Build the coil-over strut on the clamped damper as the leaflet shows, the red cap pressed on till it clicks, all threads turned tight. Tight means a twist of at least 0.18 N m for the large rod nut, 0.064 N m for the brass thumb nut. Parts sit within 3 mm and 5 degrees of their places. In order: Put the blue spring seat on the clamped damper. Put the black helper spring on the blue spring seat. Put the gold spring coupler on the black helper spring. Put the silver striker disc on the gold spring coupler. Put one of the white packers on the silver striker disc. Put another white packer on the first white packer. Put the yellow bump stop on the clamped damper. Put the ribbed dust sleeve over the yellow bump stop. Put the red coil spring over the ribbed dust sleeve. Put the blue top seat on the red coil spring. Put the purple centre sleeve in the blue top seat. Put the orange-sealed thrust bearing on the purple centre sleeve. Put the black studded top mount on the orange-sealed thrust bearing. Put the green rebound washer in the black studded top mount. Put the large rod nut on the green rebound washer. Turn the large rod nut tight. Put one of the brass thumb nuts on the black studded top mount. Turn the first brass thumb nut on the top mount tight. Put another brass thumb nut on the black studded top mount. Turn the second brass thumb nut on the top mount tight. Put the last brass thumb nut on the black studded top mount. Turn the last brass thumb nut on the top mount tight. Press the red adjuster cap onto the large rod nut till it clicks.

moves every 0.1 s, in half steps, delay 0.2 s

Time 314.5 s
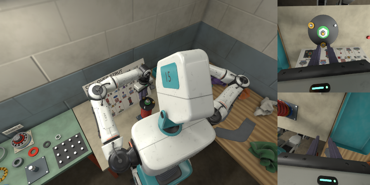C552 R586709424500600500569500572036e653655393 L513710403500600500434500425025e456636356

L499502489498392500500e504476491
L502500490500390500500
L510500494500390500500
L511500497500408500500
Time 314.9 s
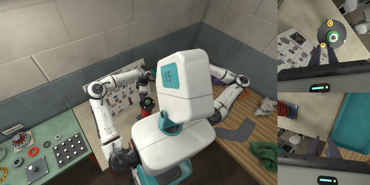C552 R586709424500600500569500572036e653655393 L513710401500600500511500401025e456630353

L508498500500452498500
L504500499500486500500
hold
hold
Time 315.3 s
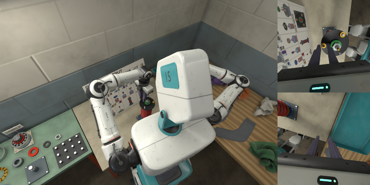C552 R586709424500600500569500572036e653655393 L514710400500600500567500426024e459626353

L504500499500502498485
hold
hold
hold
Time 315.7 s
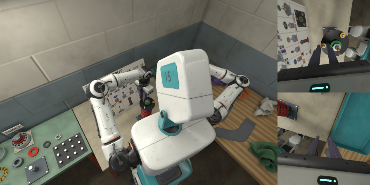C552 R586709424500600500569500572036e653655393 L514710400500600500568500427024e459626352

hold
L502500500
L502500500500518500500
L500500502500560500500
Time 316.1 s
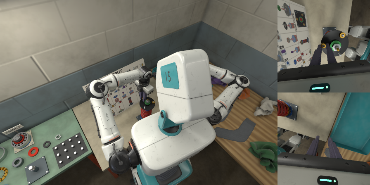C552 R586709424500600500569500572036e653655393 L514710400500600500568500427019e459626352

L499500506498596500500e492522508
L500500506500610500500
L502500507500610500500
L503500505498610500500
